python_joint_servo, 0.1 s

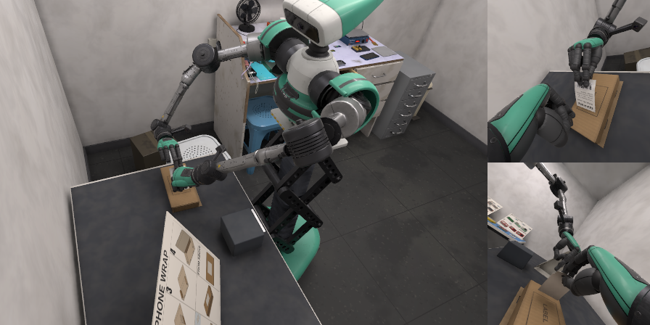R joints 76 30 -124 60 34 68 42, 486 -31 111, 3 82 -58, 2 58 82, 0, tips 15 42 123, 24 53 126, 7 54 124, -10 43 56, -22 42 51. L joints 111 33 -143 102 47 -4 70, 484 59 108, -3 -19 -98, -74 67 -11, 0, tips 21 -44 80, 18 -48 124, 6 -43 74, -10 -40 66, -22 -39 59. Torso joints 347. Base. Camera 676 828 995, -34 -64 -69, -91 40 9
right.servo_j([1.330, 0.529, -2.167, 1.049, 0.594, 1.195, 0.726])
right.gripper.move(0.000)
right.move_thumb(0.015, 0.042, 0.123)
right.move_index(0.024, 0.053, 0.126)
right.move_middle(0.007, 0.054, 0.124)
right.move_ring(-0.010, 0.043, 0.056)
right.move_little(-0.022, 0.042, 0.051)
left.servo_j([1.934, 0.574, -2.493, 1.779, 0.827, -0.064, 1.214])
left.gripper.move(0.000)
left.move_thumb(0.021, -0.044, 0.080)
left.move_index(0.018, -0.048, 0.124)
left.move_middle(0.006, -0.043, 0.074)
left.move_ring(-0.010, -0.040, 0.066)
left.move_little(-0.022, -0.039, 0.059)
torso.move(0.347)
base.move(0.000, 0.000, 0.000)

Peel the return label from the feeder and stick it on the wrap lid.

right.servo_j([1.328, 0.528, -2.166, 1.047, 0.594, 1.195, 0.724])
right.move_thumb(0.017, 0.052, 0.120)
right.move_index(0.022, 0.047, 0.123)
right.move_middle(0.006, 0.047, 0.121)
right.move_ring(-0.010, 0.044, 0.055)
right.move_little(-0.021, 0.042, 0.051)
left.move_thumb(0.021, -0.044, 0.081)
left.move_index(0.017, -0.048, 0.124)
left.move_middle(0.006, -0.044, 0.074)
left.move_ring(-0.010, -0.040, 0.067)
left.move_little(-0.022, -0.039, 0.060)
